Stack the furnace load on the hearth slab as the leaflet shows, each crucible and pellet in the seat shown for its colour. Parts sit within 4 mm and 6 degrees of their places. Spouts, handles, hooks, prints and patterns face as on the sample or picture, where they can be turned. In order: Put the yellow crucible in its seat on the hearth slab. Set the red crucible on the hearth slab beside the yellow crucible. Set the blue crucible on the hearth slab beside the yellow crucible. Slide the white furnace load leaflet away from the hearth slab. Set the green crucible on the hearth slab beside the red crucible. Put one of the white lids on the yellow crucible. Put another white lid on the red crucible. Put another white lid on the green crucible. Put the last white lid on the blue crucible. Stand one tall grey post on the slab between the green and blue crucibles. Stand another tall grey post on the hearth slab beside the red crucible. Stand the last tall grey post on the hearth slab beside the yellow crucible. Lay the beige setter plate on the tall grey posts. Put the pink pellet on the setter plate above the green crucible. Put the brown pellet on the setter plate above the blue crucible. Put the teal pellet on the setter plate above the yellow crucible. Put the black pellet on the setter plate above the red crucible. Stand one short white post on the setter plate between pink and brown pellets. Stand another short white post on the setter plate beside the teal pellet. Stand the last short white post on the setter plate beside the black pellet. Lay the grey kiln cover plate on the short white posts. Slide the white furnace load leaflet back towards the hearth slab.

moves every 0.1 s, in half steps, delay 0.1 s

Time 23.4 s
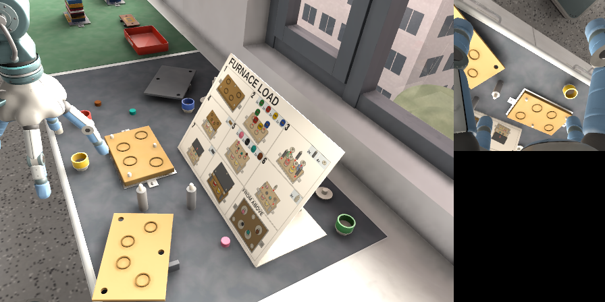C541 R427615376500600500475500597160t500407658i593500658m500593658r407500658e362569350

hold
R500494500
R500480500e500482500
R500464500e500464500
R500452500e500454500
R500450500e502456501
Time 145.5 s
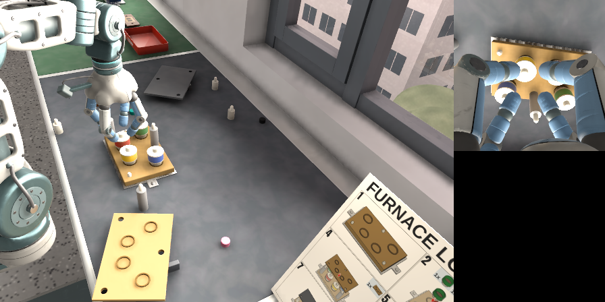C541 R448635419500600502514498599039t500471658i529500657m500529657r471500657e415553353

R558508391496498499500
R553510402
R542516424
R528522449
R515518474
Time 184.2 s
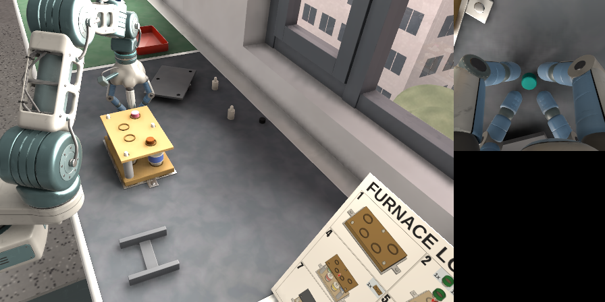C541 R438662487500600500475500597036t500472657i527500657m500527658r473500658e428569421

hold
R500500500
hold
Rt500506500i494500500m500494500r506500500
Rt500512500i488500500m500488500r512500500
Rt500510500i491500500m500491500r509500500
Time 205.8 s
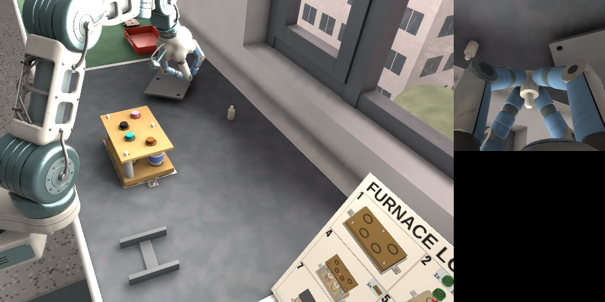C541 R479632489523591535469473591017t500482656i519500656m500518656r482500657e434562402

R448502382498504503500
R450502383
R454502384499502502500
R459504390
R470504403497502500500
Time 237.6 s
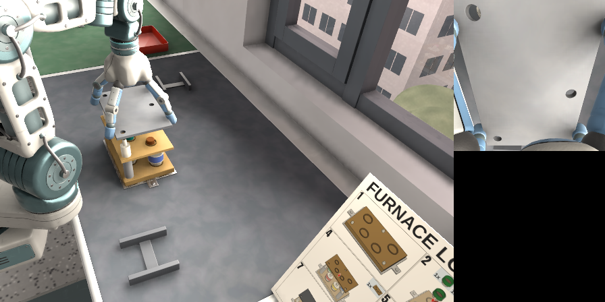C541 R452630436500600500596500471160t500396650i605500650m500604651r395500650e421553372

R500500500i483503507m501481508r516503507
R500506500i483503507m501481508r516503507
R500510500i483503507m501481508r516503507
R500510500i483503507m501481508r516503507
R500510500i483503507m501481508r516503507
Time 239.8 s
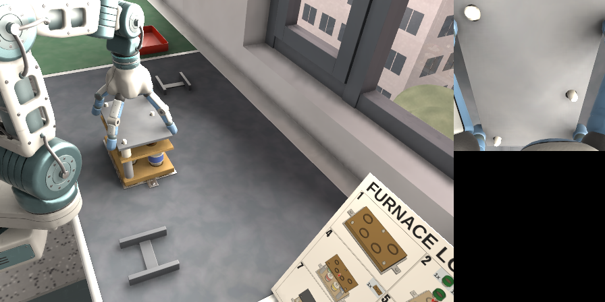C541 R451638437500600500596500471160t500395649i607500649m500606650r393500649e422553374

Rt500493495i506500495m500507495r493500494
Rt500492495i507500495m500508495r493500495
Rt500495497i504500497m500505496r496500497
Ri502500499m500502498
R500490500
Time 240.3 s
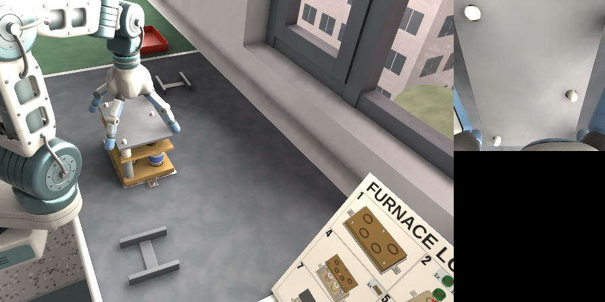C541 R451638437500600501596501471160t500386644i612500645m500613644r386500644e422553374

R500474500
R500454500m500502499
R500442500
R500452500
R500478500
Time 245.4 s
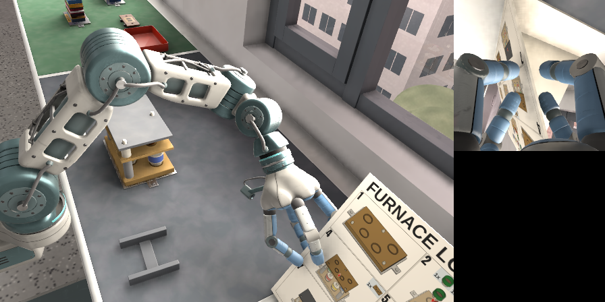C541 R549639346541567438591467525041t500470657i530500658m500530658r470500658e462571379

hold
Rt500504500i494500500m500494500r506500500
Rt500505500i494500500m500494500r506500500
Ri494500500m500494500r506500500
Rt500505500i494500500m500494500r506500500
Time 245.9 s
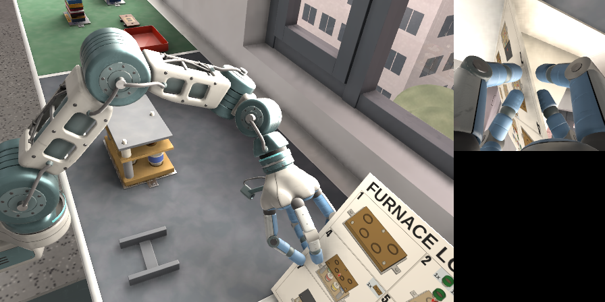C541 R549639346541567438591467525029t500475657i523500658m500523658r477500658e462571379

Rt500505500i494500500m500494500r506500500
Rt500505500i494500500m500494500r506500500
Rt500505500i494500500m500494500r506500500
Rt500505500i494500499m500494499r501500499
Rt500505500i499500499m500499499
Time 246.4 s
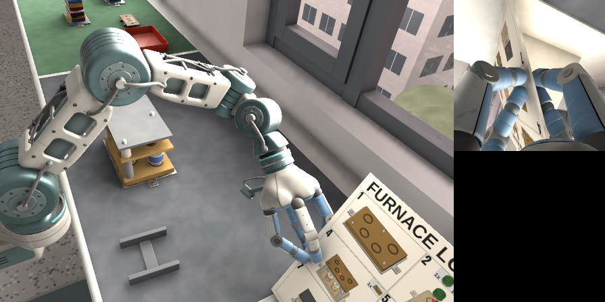C541 R549639346541567438591467525013t500483657i515500658m500515658r484500658e462571379

Rt500502499i496500498m500495497r506500497
Rt500504497i491500495m500490495r512500495
hold
R499500502r509500497
R493500512m500491496
R487500525
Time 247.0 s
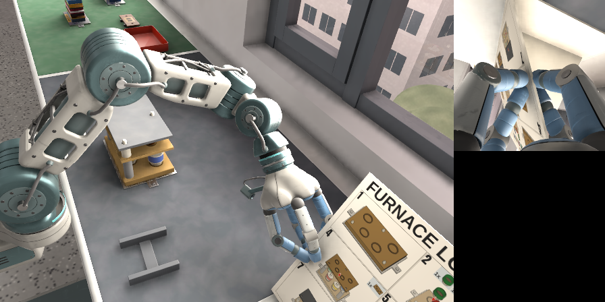C541 R549639346541566437591467525009t500486656i513500658m500514658r486500658e462571380

R482500534
R483500533
R490500520
hold
hold
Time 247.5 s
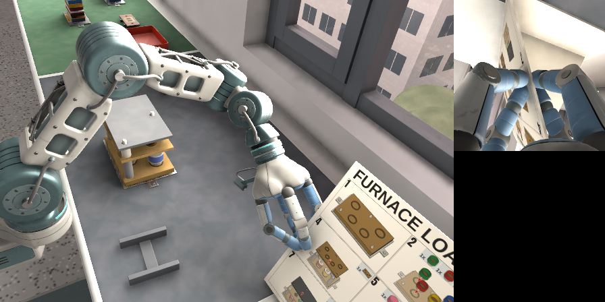C541 R545639353541566437591467525009t500486656i513500657m500513658r487500658e460569383

R500500500
hold
hold
hold
R500500497
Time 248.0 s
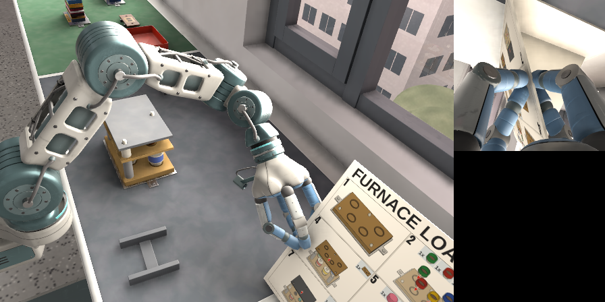C541 R545639353541566438591468525009t500486656i513500657m500513658r487500658e460569383

hold
hold
hold
R492500514
R485500531
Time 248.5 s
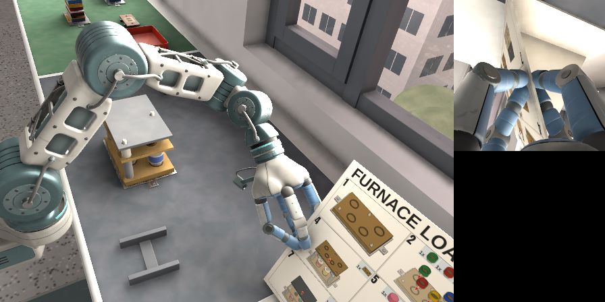C541 R545639353541566437591467525009t500486656i513500657m500513658r487500658e459569383

R476500549
R469500562
R464500568
R462500569
R462500571
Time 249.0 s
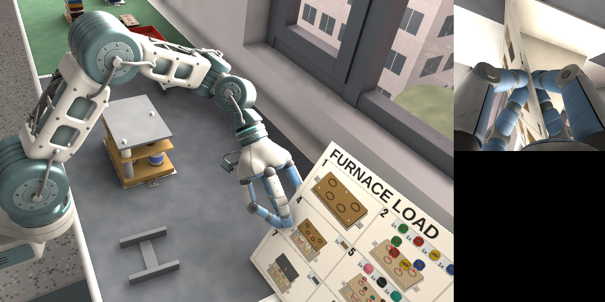C541 R538639367541566438591467526009t500485657i513500657m500513658r487500658e456568389

R463500570e483504533
R463500570
R464500568
R463500570i493501497m501491495r507501496
R463500570
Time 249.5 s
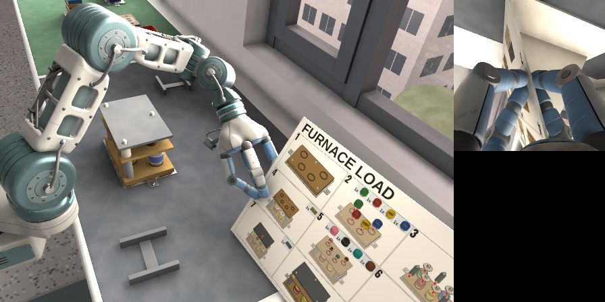C541 R528639385541566438591467526009t500485657i513500657m500513658r487500658e451568399

R465500564
R470500557
R475500547
R481498536i493501496m501491495r507501497
R489500519
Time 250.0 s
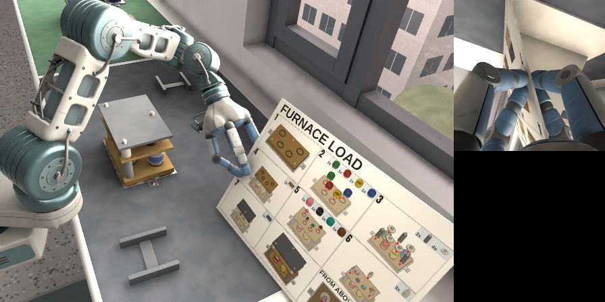C541 R520639400541567438591467526009t500485657i512500657m500513658r487500657e448568409

R497500508
R500500500
hold
R499500502
R492498514t500503499i493501497m501491496r506501497
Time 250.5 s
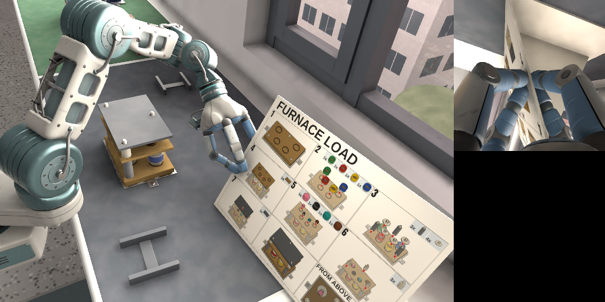C541 R519639402541567438591468525009t500485657i512500657m500513657r487500657e447569411

R482498531
R472500551i493501497m501491496r506501497e481492539
R466500559i493501496m501491495r506501497e476488549
R464500565e472492554
R463500567e471498556
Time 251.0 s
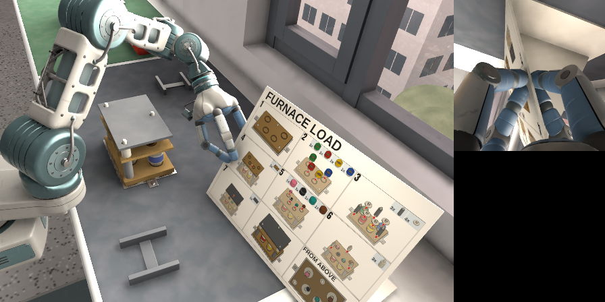C541 R512639414541567438591468525009t500485657i512500657m500513658r487500657e442567421

R462500569e471500556
R462500569e470502557
R463500567e468504556
R464500565e468508556
R465500561i493501497m501491495r506501497e468508553
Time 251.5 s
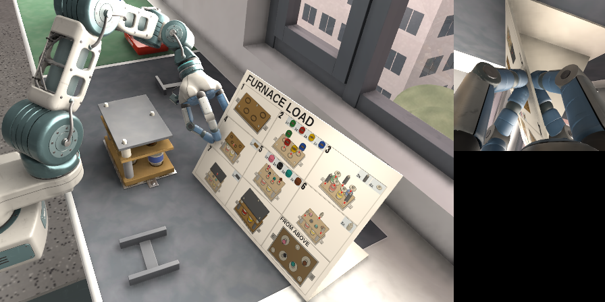C541 R503639430541567438591468525009t500485657i512500657m500513657r487500657e436568434

R468500556i493501496m501491495r506501497e469510549
R473500550i493501496m501491495r506501497e471512543
R476500542i493501496m501491495r506501497e474512538
R480500537i493501496m501491495r506501497e477512531
R483500532i494501497m501491495r506501497e480510527
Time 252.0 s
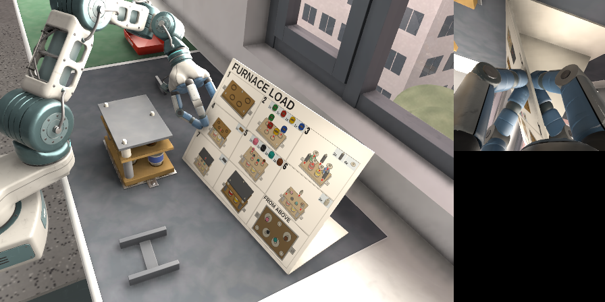C541 R495639443541567438591468525009t500485657i512500657m500513657r487500657e429571447

R487500525i494501497m501491496r506501497e483508522
R490500517i494501497m501491496r506501497e485504516
R496500509i493501497m501491496r505501498e491504508
Ri493501497m501490495r505501497
Ri493501497m501490495r505501497
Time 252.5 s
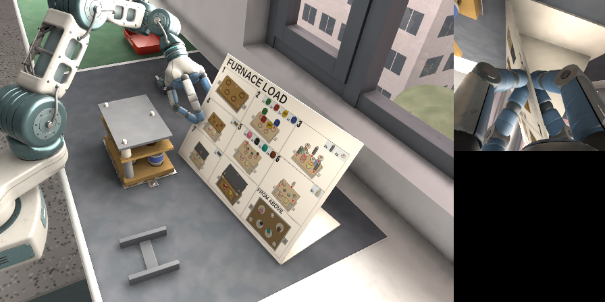C541 R492639448541567438591468525009t500485657i512500657m500513657r487500657e425573453

Ri494501496m501491495r506501497
Ri495501497m501493496r504501498
Rt500501499i498500499m500498499r501500499
Rt500499500i501500500m500501500r499500500
Rt500496500i503500500m500503500r497500500
Rt500494500i505500500m500505500r495500500
Rt500482500i520500500m500518499r481500500
Rt500483500i518500500m500518499
Rt500490501m500513500r487500500
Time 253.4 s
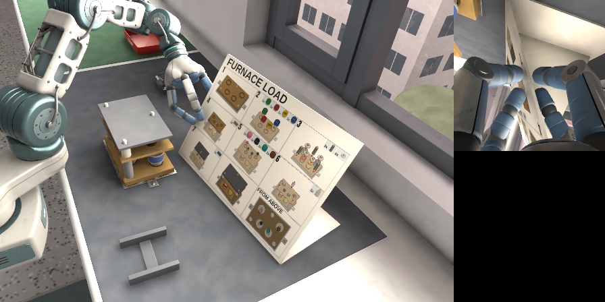C541 R492639448541567438591467525040t500469657i527500658m500528657r473500657e425573452

Rt500498500i505500500m500504500r495500500
Rr499500500
R499498502502500501500t500501500
R497498508508500503500
R494496515514500505500
R491494518520500507500
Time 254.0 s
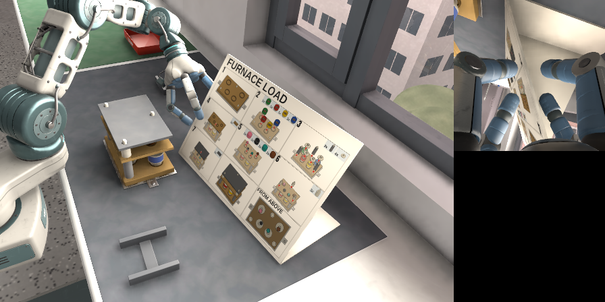C541 R492639449540569440592468524046t500468657i532500657m500532657r468500657e425572451

R489492524526498509500
R489490529530498510500
R486488532533500512500
R484486535535500513500
R483480537535498513500
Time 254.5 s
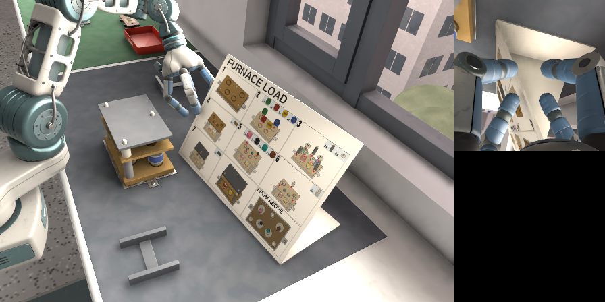C541 R489638457535584458594470518045t500468657i532500657m500532657r468500657e423565443

R481472539535498513500
R480464540535498513500
R481456543532496514500
R478452543530496513500
R477448545527498510500
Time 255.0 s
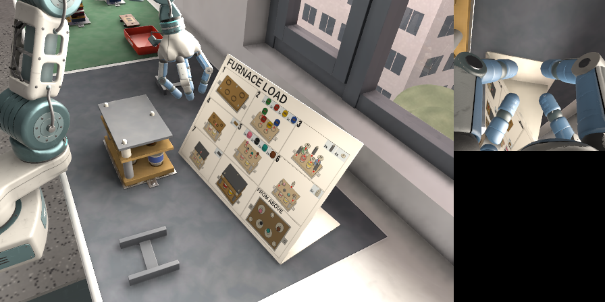C541 R483630468525596486597477512045t500468657i532500657m500532657r468500657e420558430

R478446543526498509500
R478446546521498508500
R478450543520498507500
R479454542515498506500
R482458534512498504500
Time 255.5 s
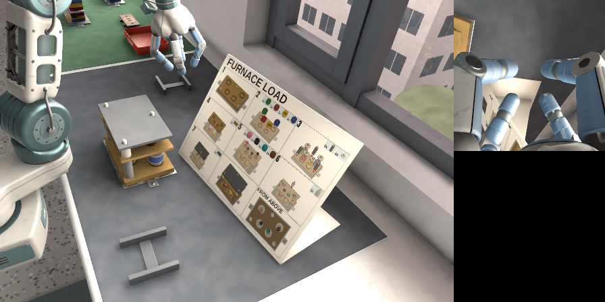C541 R477617480517598506598482509045t500468657i532500657m500532657r468500657e418556424

R489468529508498503500
R492478521506498502500
R494488511
R498494503502500501500
hold
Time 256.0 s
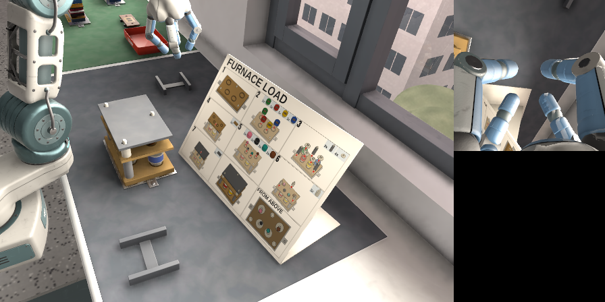C541 R473609487515598513598484510045t500468657i532500657m500532657r468500657e419556424

hold
hold
hold
hold
hold
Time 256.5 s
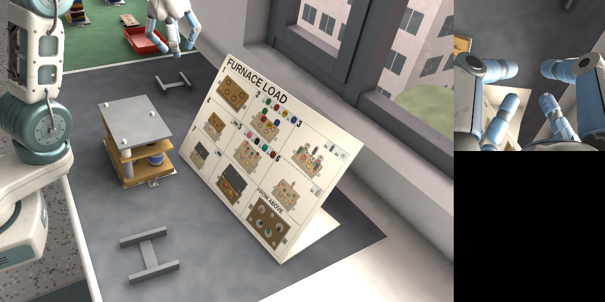C541 R473609487514598513598484510045t500468657i532500657m500532657r468500657e419556424

hold
hold
hold
hold
hold
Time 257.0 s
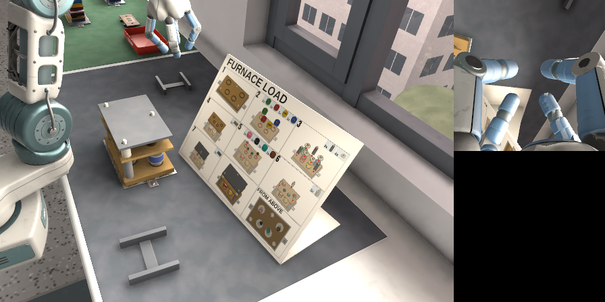C541 R473609487514598513598484510045t500468657i532500657m500532657r468500657e419556424

done
